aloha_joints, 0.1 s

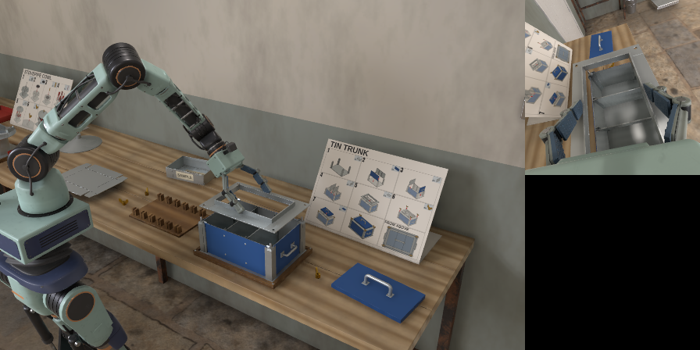R joints 53 45 33 106 87 -59 131, 457 -420 187, 0 -71 -70, -100 0 0, 125. Torso joints 441. Base. Camera -635 -1254 972, 72 53 -45, 58 -81 -3
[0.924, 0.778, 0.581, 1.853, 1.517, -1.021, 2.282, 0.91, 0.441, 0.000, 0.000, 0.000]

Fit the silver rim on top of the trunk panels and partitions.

[0.920, 0.783, 0.582, 1.846, 1.520, -1.027, 2.278, 0.79, 0.441, -0.026, 0.000, 0.002]
